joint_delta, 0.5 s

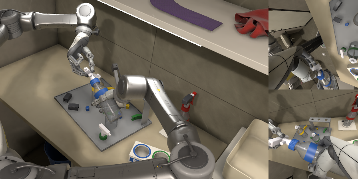R joints 84 54 -75 105 -74 53 -99, 495 35 253, -53 60 -60, 80 14 -58, 19, tips 15 26 131, 23 68 133, 7 55 132, -12 59 128. L joints 73 65 -61 89 -40 97 -12, 523 145 326, -6 -90 -43, 79 -31 53, 11, tips 16 -36 134, 25 -64 135, 7 -63 135, -11 -47 60. Torso joints 713. Base. Camera 29 -606 976, 55 55 -63, 76 -65 10

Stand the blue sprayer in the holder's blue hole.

R500500500499502502499556t496479503i502534501m500538503r500533503 L502500500500498501500489t495480493i498513495m499507497r500501500 B500500500
